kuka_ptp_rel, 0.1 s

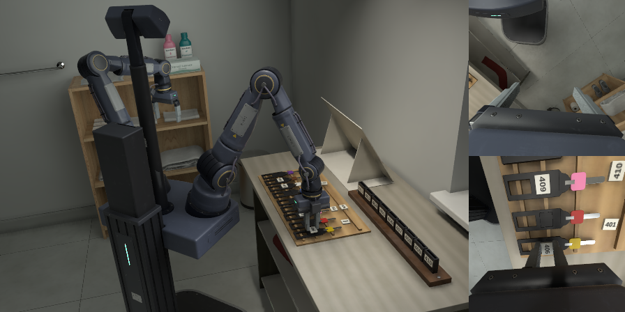R joints 22 20 -53 122 20 28 49, 175 -498 42, 0 0 -100, 70 -71 0, 23. L joints -2 0 2 107 -21 75 10, 357 266 272, 0 0 -100, 0 100 0, 110. Torso joints 505. Base. Camera -1050 -1055 955, 74 52 -43, 54 -84 -8

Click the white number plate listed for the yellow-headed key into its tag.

R: PTP_REL {A1 0.50, A2 0.33, A3 0.49, A4 -0.05, A5 0.46, A6 -0.25, A7 -0.35}
R: GRIP(0.0)
